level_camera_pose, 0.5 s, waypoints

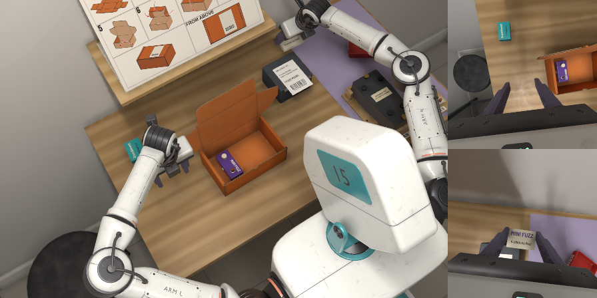R 124 1223 1031, -22 88 42, 88 0 47, 73. L -220 1184 537, -6 99 13, 86 -1 50, 68. Base. Camera 1341, -6 89 46, 100 7 0
R531806508478588542588500547073 L445796384494599513586499550068 B500500500

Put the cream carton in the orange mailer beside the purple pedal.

R544805466477588541588500548071 L415814414482592536589500545068
